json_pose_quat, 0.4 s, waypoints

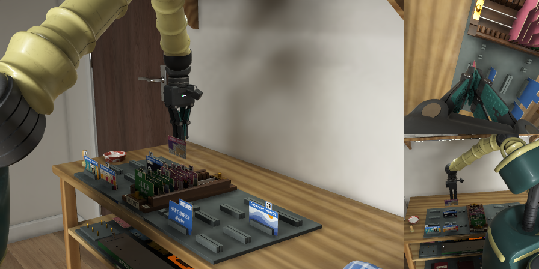R 842 -18 142, 0 -1 -100, -93 36 0, 0. Camera -485 -1029 541, 80 56 -24, 57 -82 -2
{"arm": {"position": [0.842, -0.018, 0.142], "rotation": [0.002, 0.567, -0.824, 0.003], "gripper": 0.000}}

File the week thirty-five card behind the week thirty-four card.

{"arm": {"position": [0.753, -0.117, 0.153], "rotation": [0.031, 0.567, -0.823, 0.022]}}
